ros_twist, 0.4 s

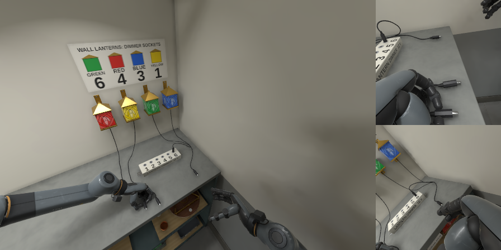R 391 -89 111, 11 93 -34, 94 -21 -26, 96, tips 17 -13 122, 29 106 123, 6 107 125, -18 107 121. L 432 211 -1, -34 -27 -90, -79 61 12, 3, tips 17 -30 108, 25 -57 109, 6 -43 75, -13 -40 67. Base. Camera 138 3 678, 80 3 -59, 3 -100 0

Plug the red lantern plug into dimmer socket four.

right_twist: {linear: {x: 0.000, y: 0.000, z: 0.000}, angular: {x: 0.00, y: 0.00, z: 0.00}}
right_gripper: {position: 0.096}
right_thumb: {thumb_x: 0.000, thumb_y: 0.000, thumb_z: 0.000}
right_index: {index_x: 0.000, index_y: 0.000, index_z: 0.000}
right_middle: {middle_x: 0.000, middle_y: 0.000, middle_z: 0.000}
right_ring: {ring_x: 0.000, ring_y: 0.000, ring_z: 0.000}
left_twist: {linear: {x: 0.000, y: 0.000, z: 0.000}, angular: {x: 0.00, y: 0.00, z: 0.00}}
left_gripper: {position: 0.000}
left_thumb: {thumb_x: 0.002, thumb_y: -0.009, thumb_z: -0.005}
left_index: {index_x: 0.000, index_y: 0.012, index_z: -0.006}
left_middle: {middle_x: 0.000, middle_y: 0.000, middle_z: -0.005}
left_ring: {ring_x: 0.000, ring_y: -0.001, ring_z: -0.005}
cmd_vel: {linear: {x: 0.000, y: 0.000}, angular: {z: 0.000}}
